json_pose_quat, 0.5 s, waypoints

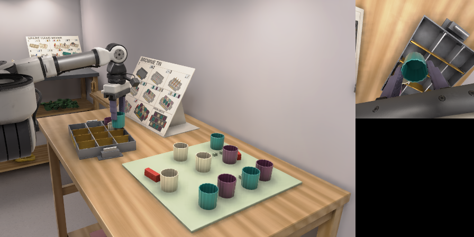R 629 367 111, 0 0 -100, -79 -61 0, 48. Base. Camera 218 -647 467, 53 79 -32, 84 -55 3
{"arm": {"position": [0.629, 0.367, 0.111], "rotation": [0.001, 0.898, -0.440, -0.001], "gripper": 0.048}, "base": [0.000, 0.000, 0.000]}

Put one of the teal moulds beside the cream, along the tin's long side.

{"arm": {"position": [0.629, 0.367, 0.074], "rotation": [-0.001, 0.904, -0.428, 0.000], "gripper": 0.042}}
